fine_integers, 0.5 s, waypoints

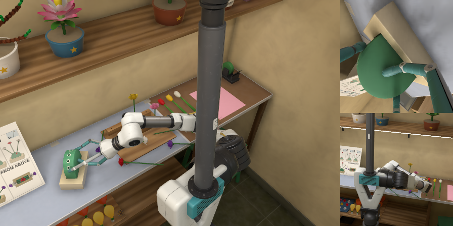R 560 149 61, 46 67 -58, -89 36 -28, 96, tips 0 -70 201, -17 -12 179, -62 36 200. Base. Camera -251 414 1152, 51 -50 -70, -66 -75 5
55952,14902,6095,-13589,17436,3501,9558,0,-7028,20054,-1745,-1173,17906,-6154,3592,19961,0,0,0

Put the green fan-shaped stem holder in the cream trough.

55824,14748,4801,-13409,17260,3515,8028,0,-6195,20134,-1868,-1202,17881,-5132,2586,20053,5,13,0
